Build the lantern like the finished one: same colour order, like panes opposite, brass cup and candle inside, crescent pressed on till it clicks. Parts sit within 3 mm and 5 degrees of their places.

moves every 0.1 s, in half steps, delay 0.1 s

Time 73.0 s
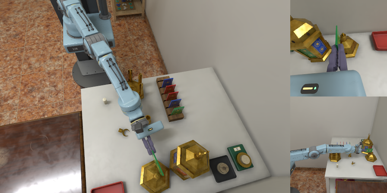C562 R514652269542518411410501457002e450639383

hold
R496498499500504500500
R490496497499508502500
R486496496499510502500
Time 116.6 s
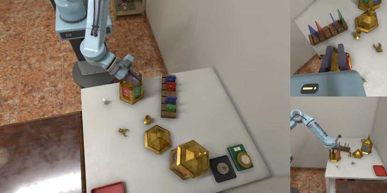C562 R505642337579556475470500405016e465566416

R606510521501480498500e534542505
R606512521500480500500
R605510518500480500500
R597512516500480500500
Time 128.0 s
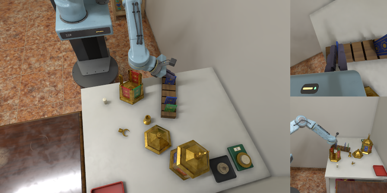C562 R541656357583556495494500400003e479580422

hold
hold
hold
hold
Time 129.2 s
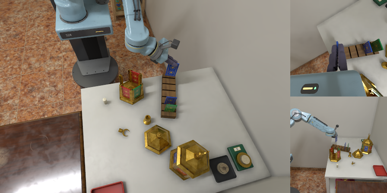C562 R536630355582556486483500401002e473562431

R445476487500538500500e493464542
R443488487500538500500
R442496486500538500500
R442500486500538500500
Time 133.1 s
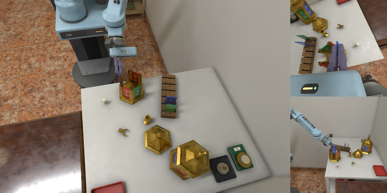C562 R479634343509555417401500489002e482564454

R500536500
R498540499
R500544500
R500544500502500501500
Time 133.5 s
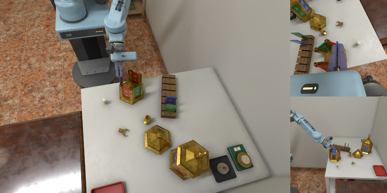C562 R479642343509555417401499489002e487572454

R500540500
R498536499
R500528500
R499520502
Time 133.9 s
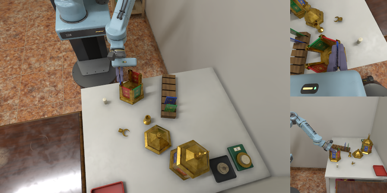C562 R479650343509556418401499489002e489578452

R499514502
R500514500500500500510
R500508500500500500507
hold
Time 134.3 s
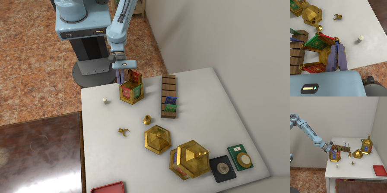C562 R479653343509556418401499489015e491582452

hold
hold
hold
R498484499
R499468498500498500503
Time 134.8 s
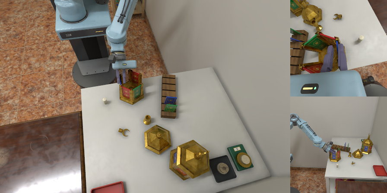C562 R479652343509556418401499489013e490581452

R508446494500492500500
R522436489500486500500
R539454479500474500500
R553486473501466498500
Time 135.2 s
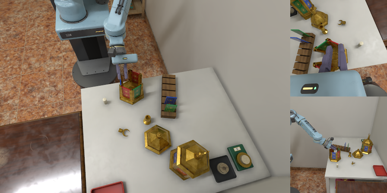C562 R483641341518556419403499478016e485570450

R560502469501462498500
R559502473500462500500
R559504473500462500500
R559506473500460500500
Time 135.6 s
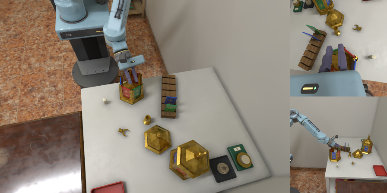C562 R497641334540556427413500451016e482570440

R557506474501460498500
R557504474501462498500
R557504472500462500500
R557504474500462500500
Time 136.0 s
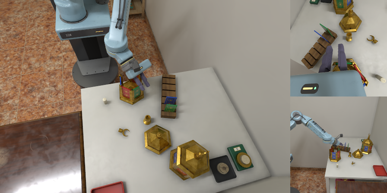C562 R509642328559556442430500429016e478573428

R557506474501460498500
R555506473501462498500
R555504473500462500500
R557506474500460500500
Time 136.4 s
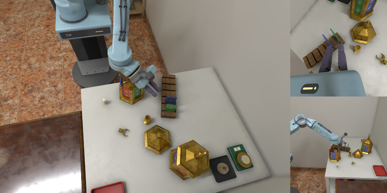C562 R521643323573556461453500412016e474579415

R554506475501462498500
R552504475501464498500
R545502481500468500500
R533504484500474500500
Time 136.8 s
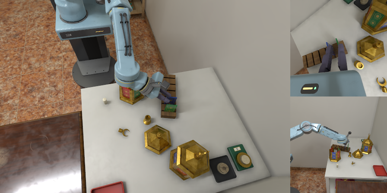C562 R532644318581556482478500402016e467592401

R531504484500476500500
R526512486500482500500
R519524491501486498500
R513522497
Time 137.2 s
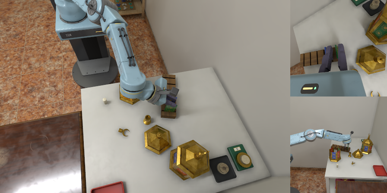C562 R538646315583556494492500400016e460607391

R503514497
R504500501498498499500
R500500500
hold
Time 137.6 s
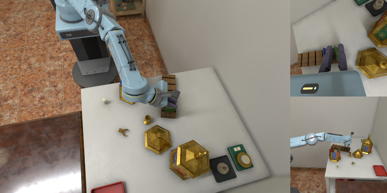C562 R538648315583556495494500400016e458610389

hold
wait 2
R500502500
R501508504
R501516511
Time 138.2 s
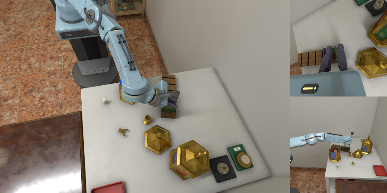C562 R538649315583555495494500400016e459610390

R504524516
R502528515500502500500
R503526513
R502522509
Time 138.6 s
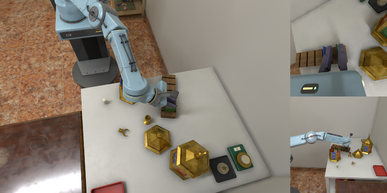C562 R539653318583555495493500400016e462608393

R499516502
hold
hold
R500500500502500501484
